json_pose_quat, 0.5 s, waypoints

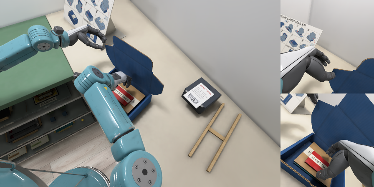R 561 58 83, 0 1 -100, 100 -5 0, 67, tips 15 5 125, 21 87 125, 4 88 125. L 652 228 182, 44 -74 -50, -86 -51 0, 33, tips 15 -23 125, 21 -71 125, 4 -71 125. Base. Camera 340 -219 644, 41 30 -86, 62 -78 2
{"right": {"position": [0.561, 0.058, 0.083], "rotation": [0.002, -0.725, -0.689, -0.003], "gripper": 0.067, "thumb": [0.015, 0.005, 0.125], "index": [0.021, 0.087, 0.125], "middle": [0.004, 0.088, 0.125]}, "left": {"position": [0.652, 0.228, 0.182], "rotation": [0.247, 0.754, -0.427, 0.434], "gripper": 0.033, "thumb": [0.015, -0.023, 0.125], "index": [0.021, -0.071, 0.125], "middle": [0.004, -0.071, 0.125]}, "base": [0.000, 0.000, 0.000]}

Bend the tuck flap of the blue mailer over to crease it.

{"right": {"position": [0.558, 0.058, 0.106], "rotation": [0.002, -0.725, -0.689, -0.001], "thumb": [0.016, 0.005, 0.125], "index": [0.021, 0.088, 0.125]}, "left": {"rotation": [0.247, 0.755, -0.426, 0.433]}}
